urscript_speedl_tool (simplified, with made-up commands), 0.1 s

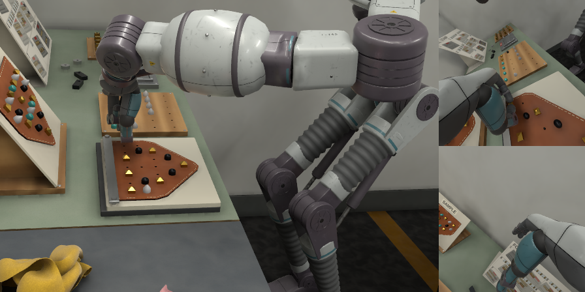R -387 157 1515, 0 100 0, -91 0 -41, 119, tips 21 -14 152, 30 130 154, 6 130 155. L -154 539 1166, 1 100 -5, 31 -5 -95, 0, tips 24 -43 133, 27 -71 135, 9 -55 79. Camera 1357, 3 42 91, 100 -8 0

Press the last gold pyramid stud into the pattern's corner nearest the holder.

right: speedl(in_tool([0.001, 0.000, 0.000, 0.00, 0.00, 0.00]), a=5)
right: rq_move(0)
right: set_thumb([0.000, 0.000, 0.000])
right: set_index([0.000, 0.000, 0.000])
right: set_middle([0.000, 0.000, 0.000])
left: speedl(in_tool([-0.004, -0.004, 0.026, 0.00, 0.00, 0.00]), a=5)
left: rq_move(254)
left: set_thumb([0.000, 0.000, 0.000])
left: set_index([0.000, 0.000, 0.000])
left: set_middle([0.000, 0.000, 0.000])
